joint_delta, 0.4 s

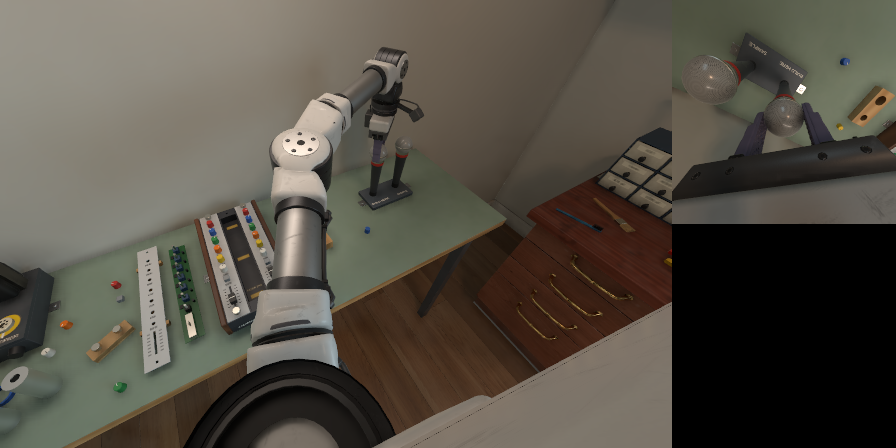R joints 11 99 92 44 82 95 74, 814 -382 976, 0 0 -100, -77 64 -1, 49. Torso joints 628. Camera 243 -29 1417, 61 -24 -75, -36 -93 0

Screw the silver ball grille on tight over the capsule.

R499496491502510504915494
